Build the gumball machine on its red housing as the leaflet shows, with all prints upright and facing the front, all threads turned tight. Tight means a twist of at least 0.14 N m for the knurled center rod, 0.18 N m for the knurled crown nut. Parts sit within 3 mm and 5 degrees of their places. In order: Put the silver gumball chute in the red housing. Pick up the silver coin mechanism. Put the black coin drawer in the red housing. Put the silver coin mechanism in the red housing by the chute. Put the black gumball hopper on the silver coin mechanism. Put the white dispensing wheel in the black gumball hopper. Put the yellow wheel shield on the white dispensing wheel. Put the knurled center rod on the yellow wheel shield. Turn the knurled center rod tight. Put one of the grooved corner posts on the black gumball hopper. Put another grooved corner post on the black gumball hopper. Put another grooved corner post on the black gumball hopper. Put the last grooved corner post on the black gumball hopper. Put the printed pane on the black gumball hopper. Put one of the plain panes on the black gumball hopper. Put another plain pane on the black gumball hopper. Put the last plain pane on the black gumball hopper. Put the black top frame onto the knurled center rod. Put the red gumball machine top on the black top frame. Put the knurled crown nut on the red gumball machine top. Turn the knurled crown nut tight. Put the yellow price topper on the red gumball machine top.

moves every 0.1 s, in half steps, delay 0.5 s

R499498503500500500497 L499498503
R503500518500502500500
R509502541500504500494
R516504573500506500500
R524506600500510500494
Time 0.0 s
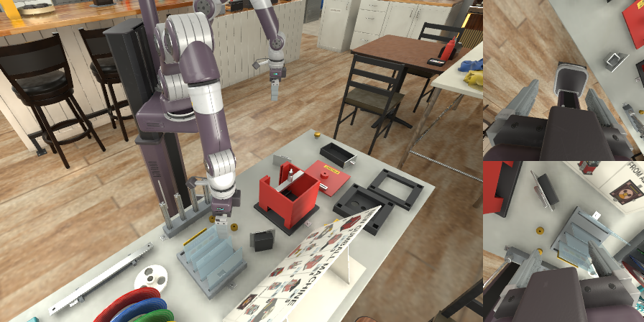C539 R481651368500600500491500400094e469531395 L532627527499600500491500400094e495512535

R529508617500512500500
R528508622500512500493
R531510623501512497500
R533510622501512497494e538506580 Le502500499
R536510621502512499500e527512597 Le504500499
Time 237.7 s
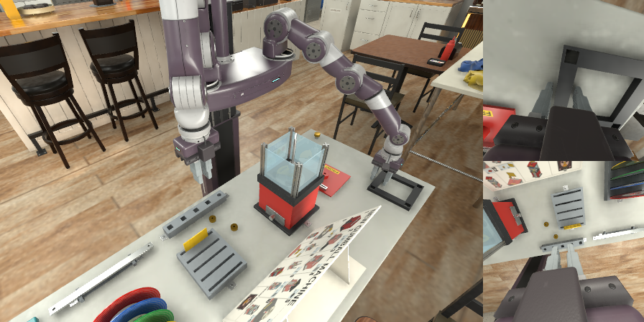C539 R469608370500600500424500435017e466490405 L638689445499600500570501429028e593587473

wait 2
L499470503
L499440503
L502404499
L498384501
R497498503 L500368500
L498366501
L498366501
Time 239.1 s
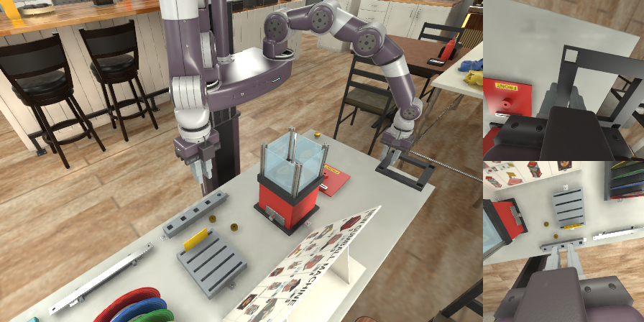C539 R469608370500600500424500435017e466490405 L638656445500600500570500429026e597544470

L394430473501554502500
L390436473501556502500
L388438475501556502500
L388438475501556502500
L388438475499556503500
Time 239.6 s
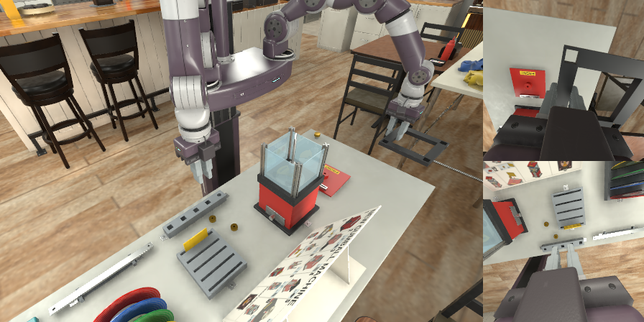C539 R469608370500600500424500435017e466490405 L630629443500600500559500419026e590521470

L388438473499558503500
L388438473499556503500
L388440473501556502500
L388440475499556503500
L388438475499558503500
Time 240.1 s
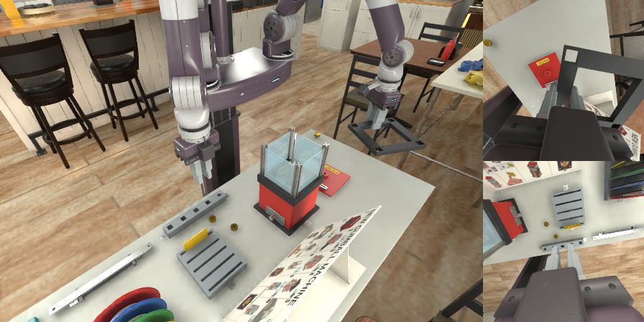C539 R469608370500600500424500435017e466490405 L602612436500600501513501401026e571502468

L388440473499558503500
L390452475499556503500
L409502480499544503500
L438552487499532503500
L467576493
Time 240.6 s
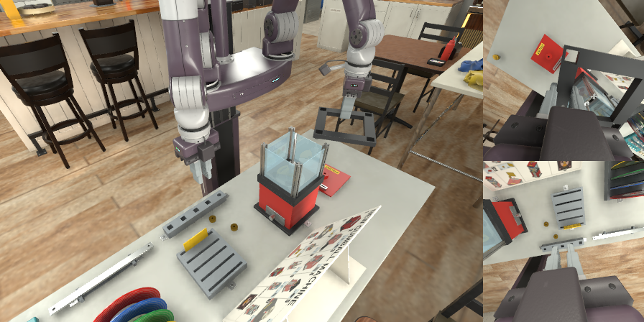C539 R469608370500600500424500435017e466490405 L571596428500600501458501409026e548488472

L489574498
L499560503496502501500
L501546504
L500526504
hold
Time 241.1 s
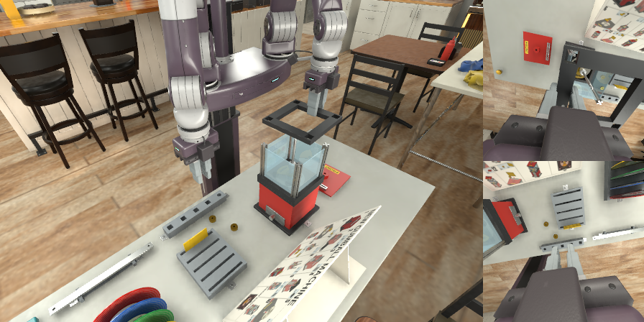C539 R468608370500600500424500435017e467490405 L550594422501600502427501431026e540488470

hold
hold
L501498502
hold
hold
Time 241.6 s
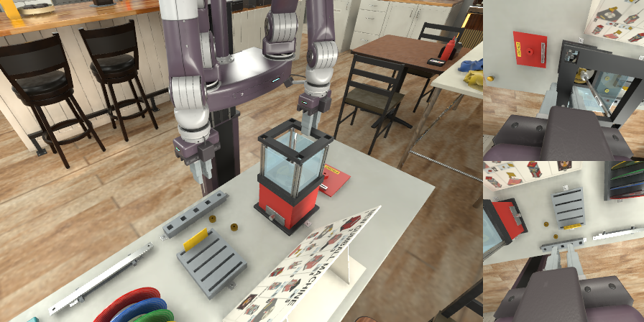C539 R469608370500600500424500435017e466490405 L548609422500600501426500433026e541495462

hold
hold
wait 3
L502508506501500502500
L502518506
L502520506
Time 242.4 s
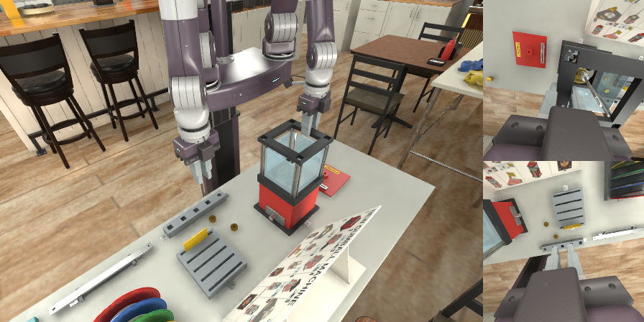C539 R469608370500600500424500435017e466490405 L548609422500600501426500433026e541496462

L501516504
hold
L499500503
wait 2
L501504502
L501508502
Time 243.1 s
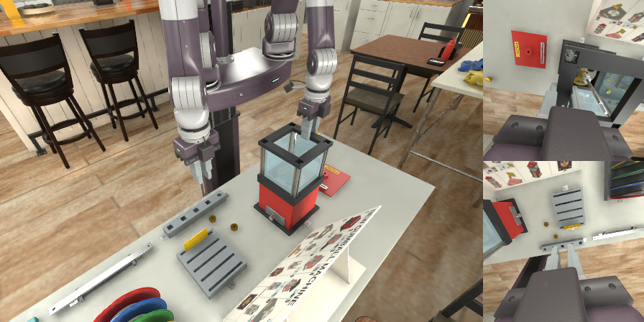C539 R469608370500600500424500435017e466490405 L549614422499600501426501433026e542498460

L499506503
L500500504
hold
L500500504
L499502503500500500521
